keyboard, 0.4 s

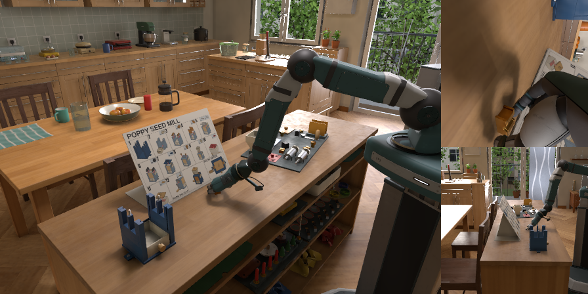R -15 659 1043, -27 66 70, -87 13 -47, 20, tips 15 22 125, 15 71 125, 6 43 72. Base. Camera 1474, 0 42 91, 100 -1 0

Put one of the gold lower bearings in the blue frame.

> a1 r2 w1 k9 e7 l4 z3 middle 0 0 1
